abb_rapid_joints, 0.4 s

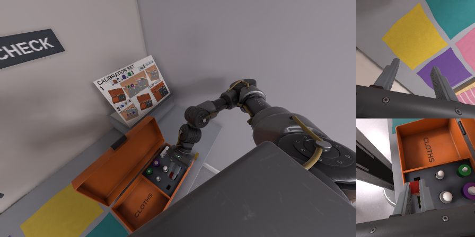R joints 71 43 -101 133 -46 -4 53, 281 -101 141, -28 59 -76, 90 44 0, 15. L joints 132 59 -123 130 -80 18 38, 394 386 321, 0 0 -100, -88 48 0, 58. Torso joints 864. Base. Head -30 48. Camera 119 -39 709, 58 -33 -74, -50 -87 0
T_ROB_R: MoveAbsJ [71.5,43.4,-101.0,132.8,-45.9,-3.8,53.1], vmax, fine, tool0;
T_ROB_R: g_MoveTo 15.1;
T_ROB_L: MoveAbsJ [132.1,58.8,-123.3,130.5,-79.6,18.1,38.5], vmax, fine, tool0;
T_ROB_L: g_MoveTo 58.4;
Set_torso [864.4];
Set_base [0.0,0.0,0.0];
Set_head [-29.9,47.9];

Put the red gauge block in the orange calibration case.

T_ROB_R: MoveAbsJ [65.9,38.0,-102.1,130.2,-44.2,-10.1,51.8], vmax, fine, tool0;
T_ROB_R: g_MoveTo 0.3;
Set_base [-0.1,0.0,0.0];
